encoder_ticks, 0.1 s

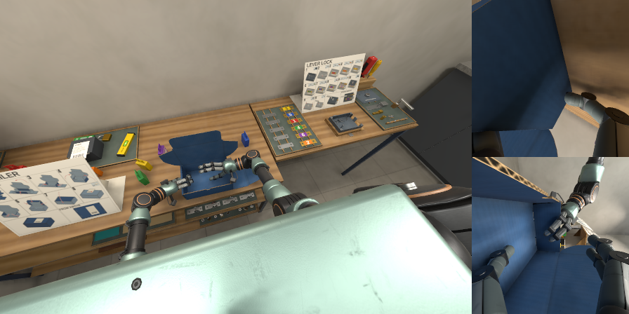R joints 14 -4 54 76 -82 -112, 458 31 78, 2 98 -21, -2 21 98, 115, tips 0 -66 145, 12 66 147, -12 66 147. L joints -8 8 86 64 -49 -129, 488 142 35, 57 -62 -54, 37 78 -50, 42, tips 0 29 129, 12 -34 130, -12 -28 131. Torso joints 825. Base. Camera 110 -19 771, 50 -13 -86, -26 -97 0
2204,1998,2665,2908,1118,775,115,0,-66,145,12,66,147,-12,66,147,1960,2136,3022,2780,1494,575,42,0,29,129,12,-34,130,-12,-28,131,825,0,0,2048

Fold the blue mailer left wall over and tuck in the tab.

2219,2002,2610,2937,1113,745,126,0,-77,142,12,66,147,-12,66,147,1953,2130,3001,2795,1518,516,37,0,27,129,12,-29,130,-12,-26,130,823,0,0,2048
